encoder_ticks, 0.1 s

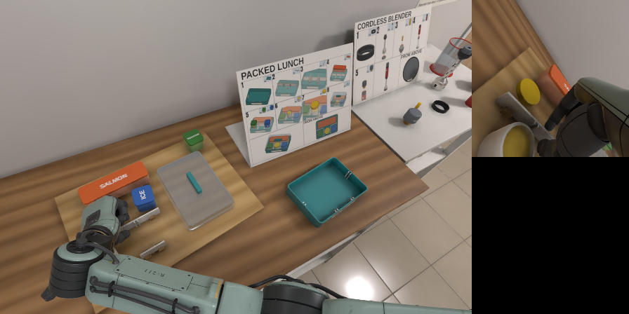R joints -73 42 48 -43 -75 45, 423 627 920, 23 -27 -94, 88 46 8, 7, tips 20 38 149, 21 74 150, 8 52 90, -13 49 80. Torso joints 727. Camera 142 408 1605, 58 -10 -80, -7 -99 8
1220,2530,2595,1554,1200,2565,7,20,38,149,21,74,150,8,52,90,-13,49,80,727

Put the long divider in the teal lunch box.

1220,2530,2595,1555,1200,2565,3,20,41,149,21,70,150,8,52,90,-13,49,80,727
